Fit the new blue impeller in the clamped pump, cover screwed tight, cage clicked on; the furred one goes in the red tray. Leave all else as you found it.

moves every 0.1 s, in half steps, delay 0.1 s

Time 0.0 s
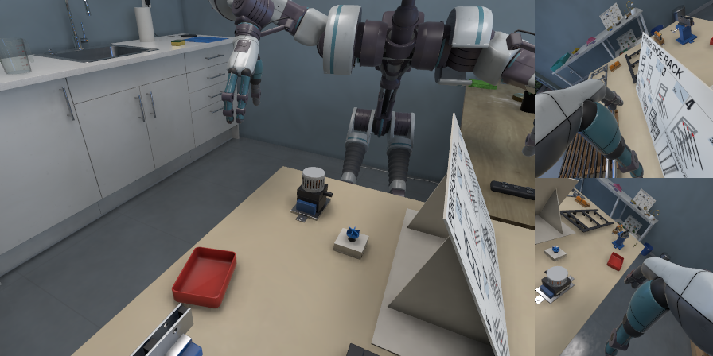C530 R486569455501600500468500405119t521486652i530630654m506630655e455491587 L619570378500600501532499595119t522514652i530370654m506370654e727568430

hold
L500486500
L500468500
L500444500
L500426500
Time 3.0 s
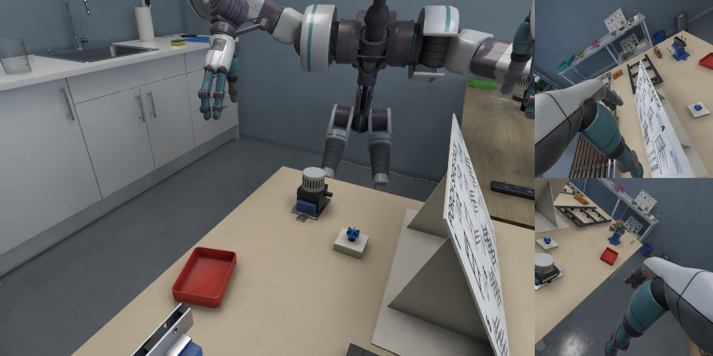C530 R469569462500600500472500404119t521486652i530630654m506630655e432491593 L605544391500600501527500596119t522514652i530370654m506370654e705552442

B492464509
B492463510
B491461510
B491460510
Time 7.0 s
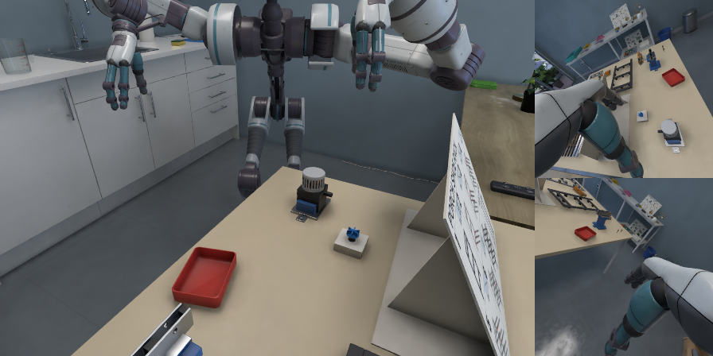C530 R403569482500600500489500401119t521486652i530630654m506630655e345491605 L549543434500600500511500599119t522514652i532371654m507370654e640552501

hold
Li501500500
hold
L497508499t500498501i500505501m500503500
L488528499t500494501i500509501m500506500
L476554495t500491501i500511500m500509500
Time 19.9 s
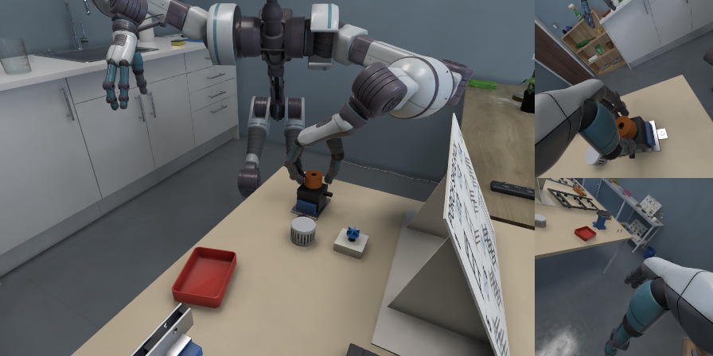C530 R403569482500600500489500401119t521486652i530630654m506630655e345490605 L527603427500600499593500462048t522476653i533408655m509408654e627562493

L496500502503616497500t500495500i500505500m500504500
L496500502503612497500i500505500m500505500e397476438
L496500502503578497500i500505500m500505500
L497496499500534496500t500501500i500505500m500505500
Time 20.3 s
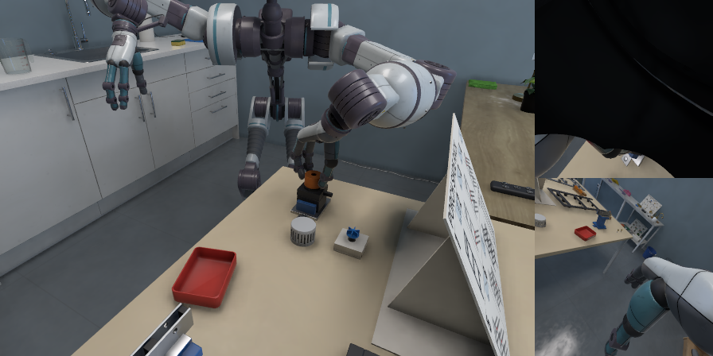C530 R403569482500600500489501401119t521486652i530630654m506630655e346490605 L527603427498600500544501410039t522473653i533413655m509413654e609560481

L500498500500508496500i500506500m500505500
Lt500491499i500505499m500504499e497490497
Lt501478495i499510497m500508496
Lt503467490i498514495m500513494
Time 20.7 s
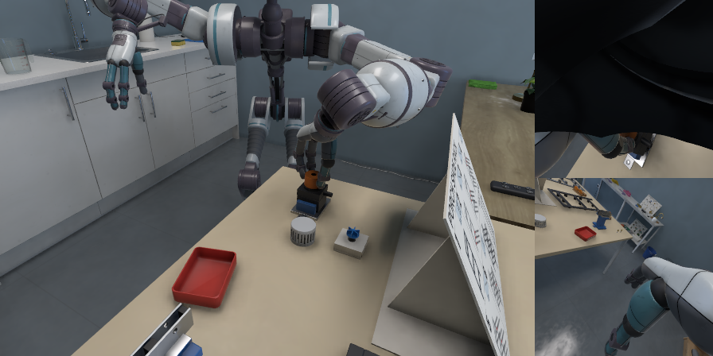C530 R403569482500600500489500401119t521486652i530630654m506630655e345491605 L527603427500600500541500409036t522472653i534415655m509415654e608558481

Li498515495
Lt503468491i498517496m499515495
hold
L501498502
L501498502
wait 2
L501498502500454500500
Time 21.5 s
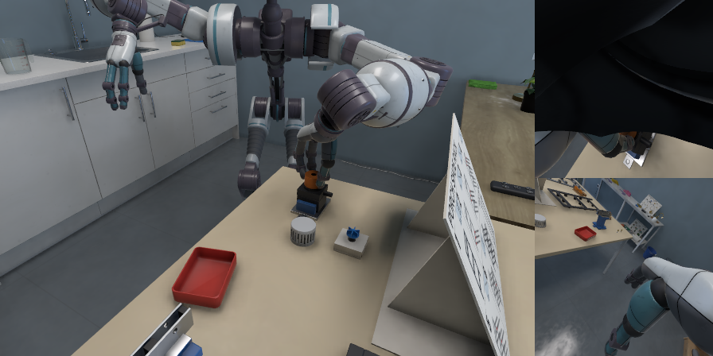C530 R403569482500600500489500401119t521486652i530630654m506630655e345491605 L527603427500600500541500409034t522470653i534416655m508416654e608558481

L501498502498408501500e583510545
L503498501499386503500
L504498500499386503500e602502564
L504498498500392504500
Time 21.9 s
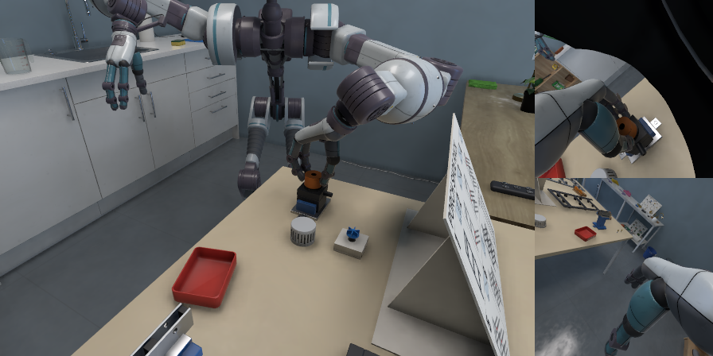C530 R403569482501600500489500401119t521486652i530630654m506630655e345491605 L527603427502600500586499450034t521470653i534416655m508416654e625560491

L502498499497400503500e589476564
L503498501497408503500
L503498501497416503500e557472545
L504498498497422503500
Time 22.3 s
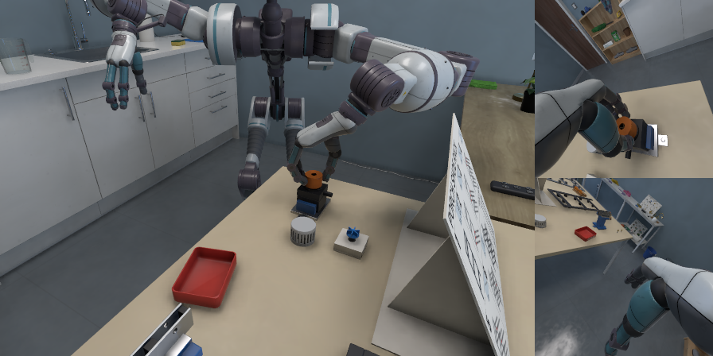C530 R403569482501600500489500401119t521486652i530630654m506630655e345491605 L527603427501600501598499517034t522470653i535416655m508415654e639555501

L502498499499424503500
L503498501498426501500e516500517
L503498501498426501500e507530512
L502500499498422501500i497518494m500516494e492558501
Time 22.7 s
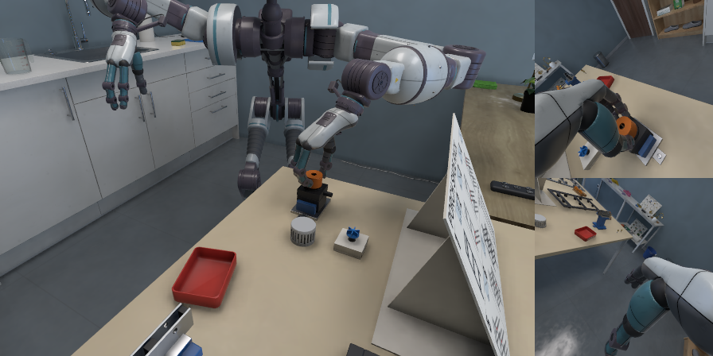C530 R403569482501600500489500401119t521486652i530630654m506630655e345490605 L527603427500600501575499566034t522470653i535415655m508415655e643556505

L502500499498414501500e478560490
L500498500499408498500
L500500500499400498500
L500500500498394496500t502475493i497514496m500513495e429512444
